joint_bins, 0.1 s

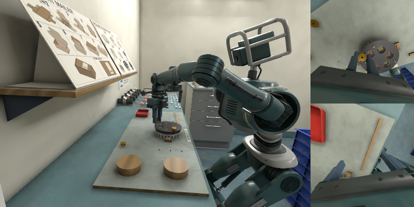R joints 137 56 -125 114 -66 85 110, 396 -259 131, 0 0 -100, -87 -50 0, 110. L joints 120 14 -117 84 -59 77 21, 485 46 102, 0 1 -100, -62 -79 0, 24. Torso joints 251. Base. Camera 455 828 392, 5 -97 -25, -100 -6 3

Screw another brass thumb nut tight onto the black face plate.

128 128 128 128 128 128 128 255 127 122 128 124 129 126 137 42 128 128 128 128
